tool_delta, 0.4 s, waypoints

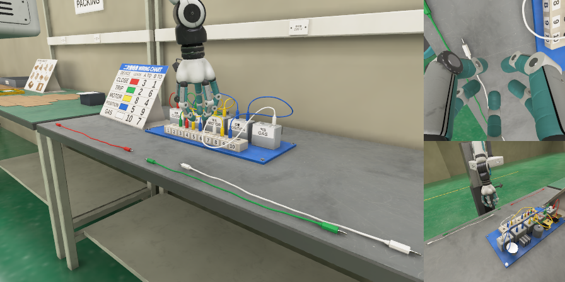R -33 148 753, 9 99 12, 94 -5 -34, 38, tips 0 -27 147, 26 -9 147, 16 22 147, -16 22 147, -26 -9 146. Camera 302, 0 29 96, 100 -2 0

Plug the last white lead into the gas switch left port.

R447485570511486540501t500500500i500500500m500499500r500500500l500501500
